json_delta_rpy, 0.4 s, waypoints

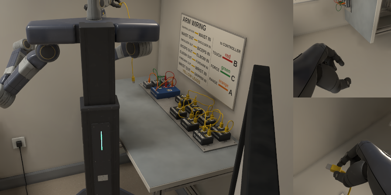R 466 -166 1361, 51 -67 -53, 64 -11 76, 4, tips 18 32 125, 19 57 127, 7 45 62, -10 43 56, -22 42 51. L 457 242 1053, 85 1 -53, -1 100 0, 20, tips 15 -23 124, 15 -71 126, 6 -44 74, -10 -41 66, -21 -39 60. Base. Camera -1327 74 1637, 88 -20 -43, -21 -98 3

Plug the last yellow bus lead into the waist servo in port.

{"right": {"position": {"x": 0.1, "y": -0.4, "z": 0.7}, "rotation": {"roll": -0.2, "pitch": -0.4, "yaw": 0.0}, "grip": 0.00, "thumb": {"thumb_x": 0.5, "thumb_y": 17.9, "thumb_z": -5.6}, "index": {"index_x": 1.0, "index_y": -21.9, "index_z": -9.0}, "middle": {"middle_x": 0.0, "middle_y": 0.0, "middle_z": -0.1}, "ring": {"ring_x": -0.3, "ring_y": -0.4, "ring_z": -0.2}, "little": {"little_x": 0.7, "little_y": -0.7, "little_z": -0.5}}, "left": {"position": {"x": 0.1, "y": 0.1, "z": 0.1}, "rotation": {"roll": 0.1, "pitch": 0.1, "yaw": 0.0}, "grip": 0.21, "thumb": {"thumb_x": -0.1, "thumb_y": -0.1, "thumb_z": 0.0}, "index": {"index_x": -0.2, "index_y": 0.4, "index_z": 0.0}, "middle": {"middle_x": -0.1, "middle_y": -0.3, "middle_z": -0.2}, "ring": {"ring_x": -0.1, "ring_y": -0.1, "ring_z": -0.3}, "little": {"little_x": 0.3, "little_y": 0.0, "little_z": 0.1}}, "base": {"forward": -0.1, "left": -0.2, "turn_left": 0.0}}
